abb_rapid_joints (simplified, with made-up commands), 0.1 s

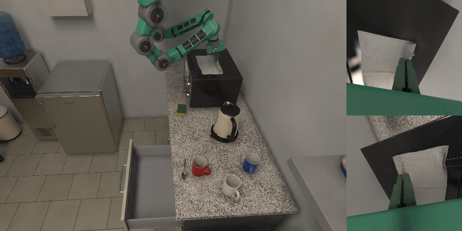R joints -23 -26 52 91 128 128 66, 420 -84 1245, 27 0 -96, -96 1 -27, 2. L joints -18 -21 38 102 127 132 57, 421 123 1244, 27 0 -96, 96 -1 27, 2. Torso joints 634. Base. Camera 29 -1355 1953, 5 73 -69, 100 -6 1
T_ROB_R: MoveAbsJ [-23.3,-26.1,52.0,90.8,127.7,128.2,65.8], v10, fine, tool0;
T_ROB_R: g_MoveTo 2.1;
T_ROB_L: MoveAbsJ [-17.6,-20.6,38.1,102.4,126.8,132.1,56.7], v10, fine, tool0;
T_ROB_L: g_MoveTo 2.2;
Set_torso [633.9];
Set_base [0.0,0.0,0.0];

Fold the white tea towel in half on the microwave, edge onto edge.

T_ROB_R: MoveAbsJ [-25.3,-30.5,48.9,97.9,129.7,121.1,71.8], v300, fine, tool0;
T_ROB_R: g_MoveTo 0.4;
T_ROB_L: MoveAbsJ [-18.9,-24.7,34.8,109.2,130.4,124.4,62.7], v300, fine, tool0;
T_ROB_L: g_MoveTo 0.2;
